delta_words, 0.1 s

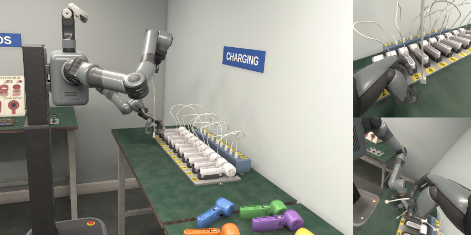R -129 232 1696, -16 98 -9, -24 5 97, 0, tips 18 39 108, 24 50 109, 6 45 64, -14 43 56. L -94 566 1741, 10 89 -45, -97 -1 -22, 15, tips 17 -24 108, 26 -69 109, 6 -44 75, -13 -40 66. Base. Camera 627, 1 25 97, 100 -5 0

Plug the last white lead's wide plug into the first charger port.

R left 1 tipaway 0 open 1t502516490i499485488m500500500r500500500 L left 1 up 1 tipaway 0 open 1t500500500i500500500m500499500r500500500 B500500500
